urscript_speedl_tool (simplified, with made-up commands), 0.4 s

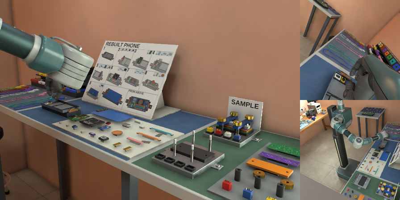R -395 286 1144, -21 97 15, -71 -25 66, 6, tips 17 32 106, 18 62 108, 7 43 74, -10 40 64, -21 40 58. Base. Camera 332, 0 25 97, 100 -1 0

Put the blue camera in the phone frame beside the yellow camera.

speedl(in_tool([0.001, -0.008, -0.003, 0.00, 0.00, 0.00]), a=5)
rq_move(239)
set_thumb([0.000, 0.000, 0.000])
set_index([0.000, 0.000, 0.000])
set_middle([0.000, 0.000, 0.000])
set_ring([0.000, 0.000, 0.003])
set_little([-0.001, -0.003, 0.001])
set_base([0.000, 0.000, 0.000])
